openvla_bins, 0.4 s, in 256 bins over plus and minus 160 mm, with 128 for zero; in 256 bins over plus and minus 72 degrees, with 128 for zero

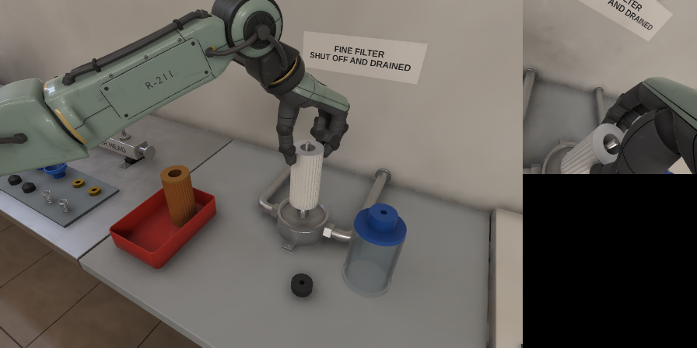R 84 -43 578, 2 81 59, 87 -30 38, 48, tips 20 22 148, 31 89 150, 8 89 149, -13 51 67. Camera 504, -2 -81 -59

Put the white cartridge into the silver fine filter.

128 149 144 128 128 128 74 128 128 128 128 128 128 128 128 128 128 128 128
